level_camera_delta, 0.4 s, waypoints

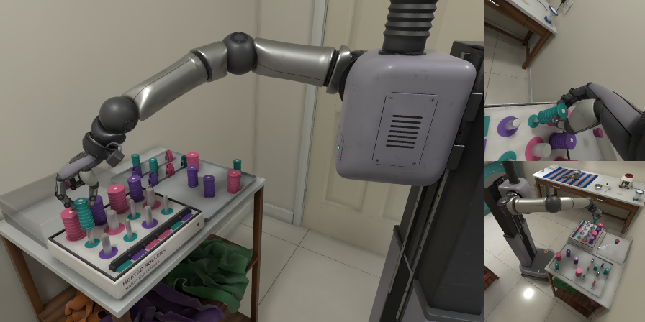R -323 364 529, 0 100 -4, -98 -1 -20, 17, tips 11 25 104, 19 54 104, 5 56 105, -8 36 47. Base. Camera 521, 0 45 89, 100 -1 0

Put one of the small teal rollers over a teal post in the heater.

R500540500500500499485t503513495i499493498m500492497r500500500 B501500500
